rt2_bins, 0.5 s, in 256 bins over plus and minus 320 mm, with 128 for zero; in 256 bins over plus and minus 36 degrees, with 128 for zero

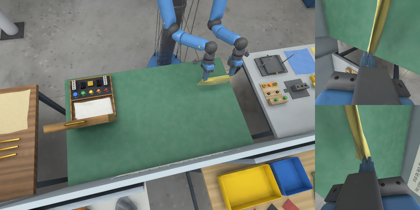R 570 55 176, 46 1 -89, 89 1 46, 3. L 568 256 176, 46 1 -89, -89 -1 -46, 3. Base. Camera 1043 -454 1166, -32 13 -94, 20 98 7

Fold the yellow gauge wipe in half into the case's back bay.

0 128 128 128 128 128 128 240 128 128 128 128 128 128 240 128 124 128
